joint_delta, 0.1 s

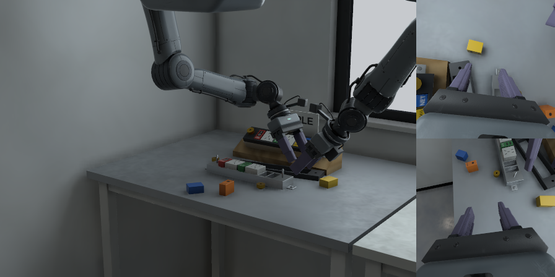R joints 57 58 -129 111 -7 2 -155, 207 -158 116, -8 66 -74, 99 12 0, 55. L joints -2 -11 -1 79 -62 -63 149, 359 -29 85, -1 -57 -82, -100 2 0, 61. Torso joints 587. Base. Camera -1069 -1120 611, 67 69 -26, 72 -70 -1

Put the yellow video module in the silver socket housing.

R500499500498500501500500 L566506513373471609483500 B500500500
